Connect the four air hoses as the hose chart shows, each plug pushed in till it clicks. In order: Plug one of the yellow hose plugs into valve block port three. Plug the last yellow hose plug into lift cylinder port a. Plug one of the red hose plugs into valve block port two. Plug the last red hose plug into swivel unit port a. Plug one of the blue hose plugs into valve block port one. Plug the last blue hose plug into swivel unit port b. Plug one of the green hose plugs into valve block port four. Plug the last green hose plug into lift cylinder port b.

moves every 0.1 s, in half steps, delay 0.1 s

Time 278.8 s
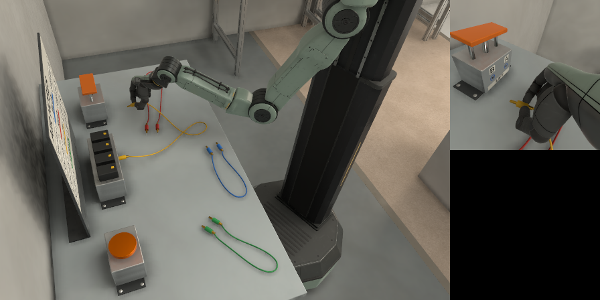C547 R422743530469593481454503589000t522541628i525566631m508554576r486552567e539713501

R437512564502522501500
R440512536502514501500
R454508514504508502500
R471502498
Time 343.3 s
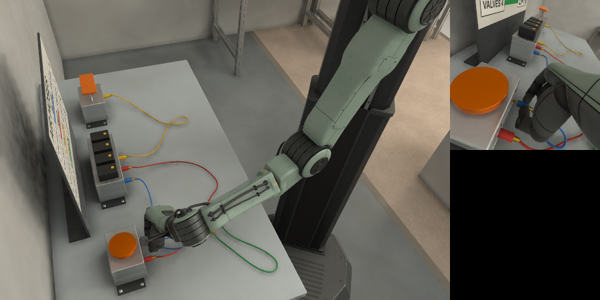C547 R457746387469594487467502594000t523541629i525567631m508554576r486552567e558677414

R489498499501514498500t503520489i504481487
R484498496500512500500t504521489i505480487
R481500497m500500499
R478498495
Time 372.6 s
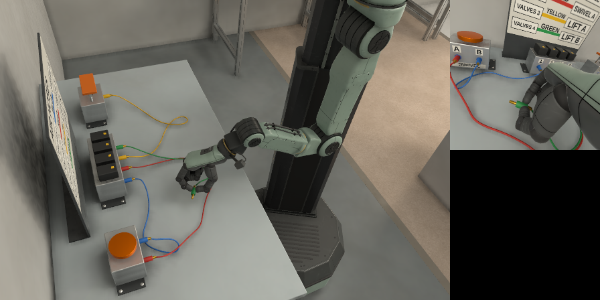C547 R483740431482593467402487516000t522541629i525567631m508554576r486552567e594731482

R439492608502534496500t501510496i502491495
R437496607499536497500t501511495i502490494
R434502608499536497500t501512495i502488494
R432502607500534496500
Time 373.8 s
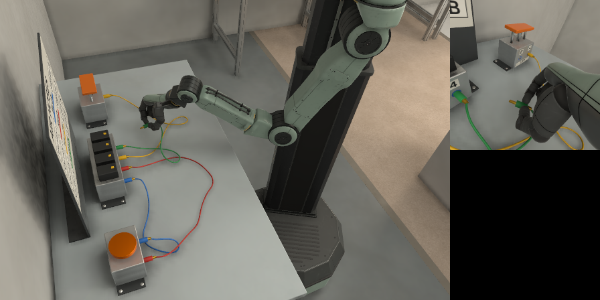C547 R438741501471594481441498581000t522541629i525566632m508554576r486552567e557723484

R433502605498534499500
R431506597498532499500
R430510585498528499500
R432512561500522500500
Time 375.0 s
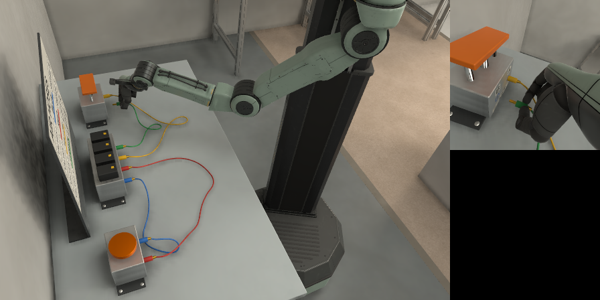C547 R410745530468594489471502596000t523541629i524566632m508554576r486552567e525701494

R499500497
R491500495
R483498493500498500500
R478500491501496498500
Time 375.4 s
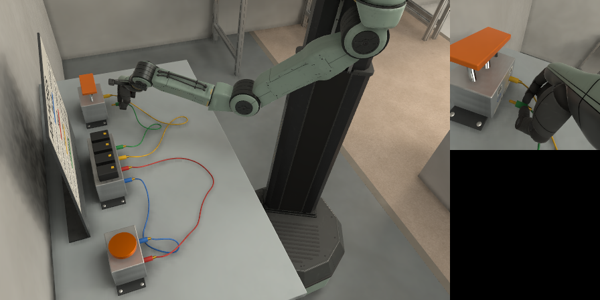C547 R408745530468594489470502596000t523541629i525566631m508554576r486552567e524700494

R474500489499496497500
R479498489
R486498493t501507497i501493496
R490500497t501506498i501495497
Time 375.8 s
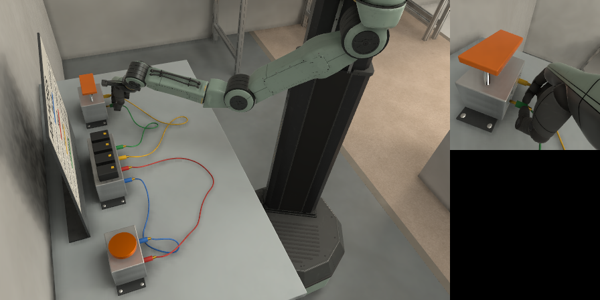C547 R403745527470595488468502595000t523541629i525566631m508554576r486552567e520695494

R492498498
R495498497i501494497
Rt501507497i501493496
Rt501508496i501491495
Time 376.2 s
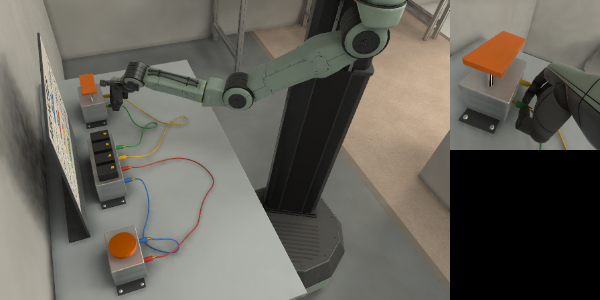C547 R402745527470595488468502595000t522541629i525567631m508554576r486552567e518694494

Rt502509496
R498500499t502513494i502488493
R494500499500506500500t503519490i504482488m500500501r500499501
R490500497500512500500t503520489i504481487
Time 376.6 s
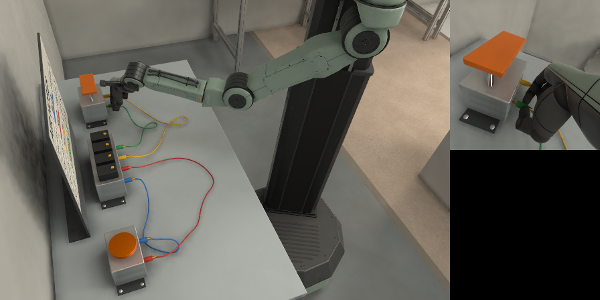C547 R402745527470595488469502595000t522541629i524567631m508554576r486552567e518694494

R487500495500510500500t504521489i505480487
R482500495r500500499
R479498493502502501500i504479486m500500499
R475498491
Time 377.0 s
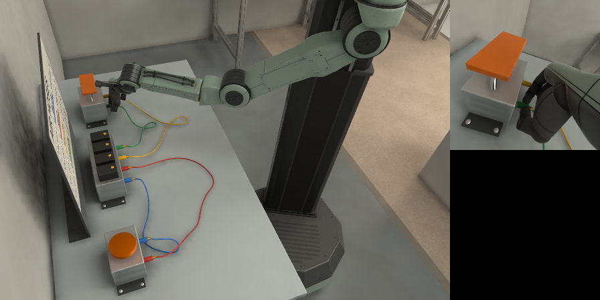C547 R400745526469595490474502597000t520541628i524567632m508554576r486551568e515690493

R475498491500500500500
R477498492
hold
hold
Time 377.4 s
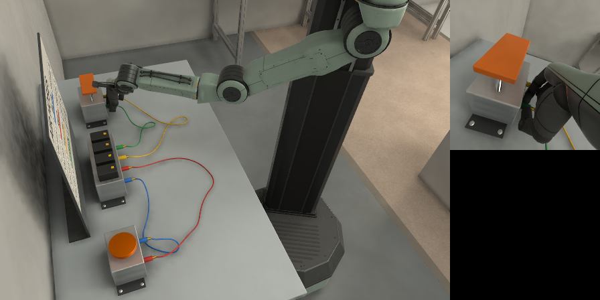C547 R399745526470595490475502597000t518542628i525566632m508554576r486551567e512687493

hold
R494498499
R504500502t506516493i503484490
R504500502t502505498i501494497
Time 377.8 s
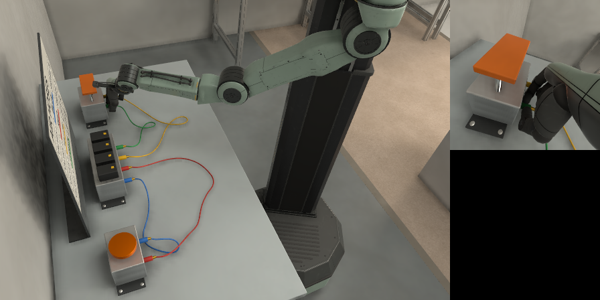C547 R399745526469594490474502597000t518542628i525566632m508554576r486551567e513688493

Rt499500500i500501500
Rt499499500
Ri500501500
R502502501t500498499i500501499
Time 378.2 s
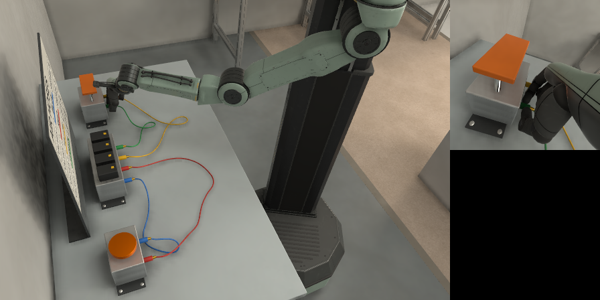C547 R399745526469594490475502597001t518541628i525568632m508554576r486551567e514689493

Rt500496499i500503499
Rt501492501i499509499m500499504r500499504
Rt503490502i498512499m500499507r500497507
Rt503494501i498508499m500501508r500498509
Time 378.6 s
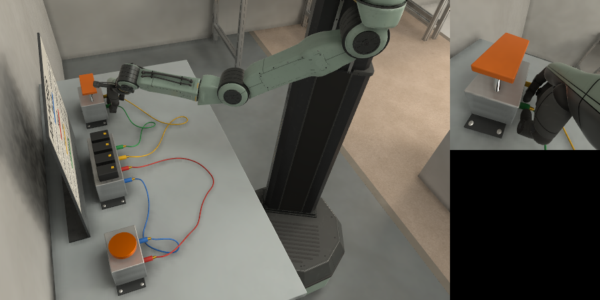C547 R399745526469595490475502597009t518535628i525574631m508553578r487550569e514689493

Rt503499500m500500507r500499507
Rt502503500m499500506r500500505
Rm499499505r500500503
R498498499t501502500
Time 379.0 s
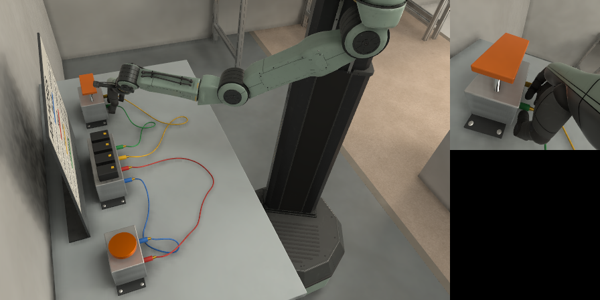C547 R399745526469595490475502597014t522533629i523579630m508553587r487549578e514689493

Ri500499500r500500501
R498500499m500500501
hold
hold
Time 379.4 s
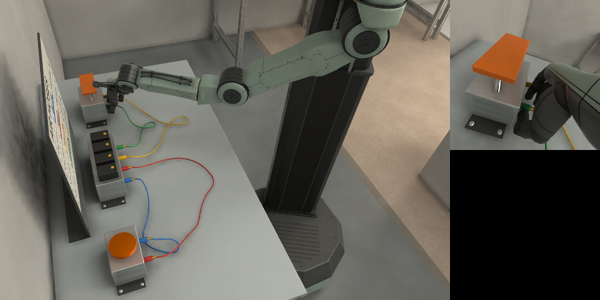C547 R399745526469595490475502597012t522534629i523579631m508552589r487549579e514688493

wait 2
R500498500
R503490499
R508480502
R521468507500496500500
R535458514500490500500
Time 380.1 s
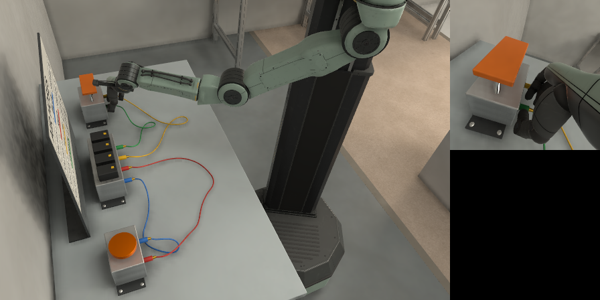C547 R399743526469595490475502597012t522534629i523579631m508552589r487549579e515689493

R551456520500488500500
R558460524500486500500
R564462525500486500500
R573458529498488499500
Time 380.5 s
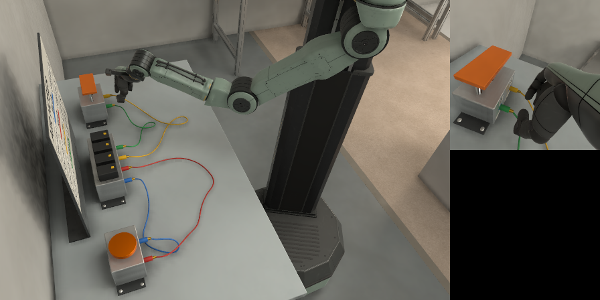C547 R410734530469594488467501594012t522534629i523579631m508552589r487549579e524700495

R573458529499490497500
R558466524499492497500
R535480514498494499500
R515494506
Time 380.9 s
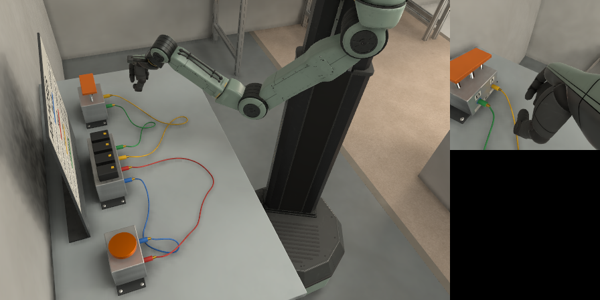C547 R424725536471594485460502591012t522534629i523579631m508552589r487549579e533707498

R504500502501500498500
hold
R500498500
hold
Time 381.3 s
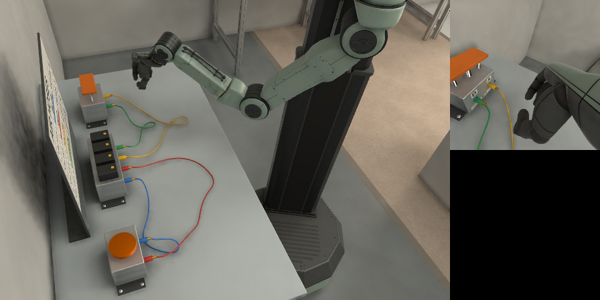C547 R426724536471595485458502591012t522534629i523579631m508552589r487549579e534708499

hold
hold
hold
hold
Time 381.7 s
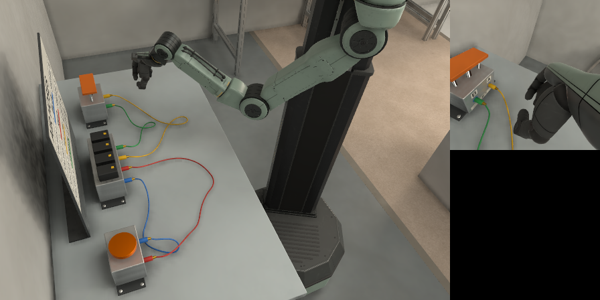C547 R426724536471595485458502591012t522534629i523579631m508552589r487549579e534708499

hold
hold
hold
hold
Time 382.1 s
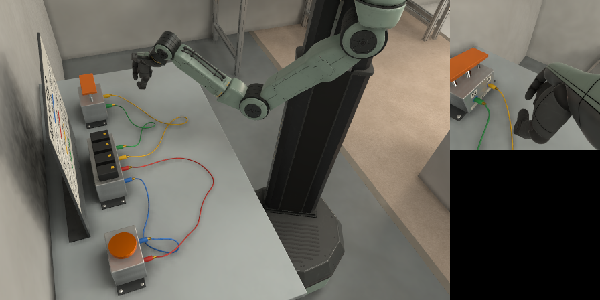C547 R426724536471595485459502591012t522534629i523579631m508552589r487549579e534708499

done
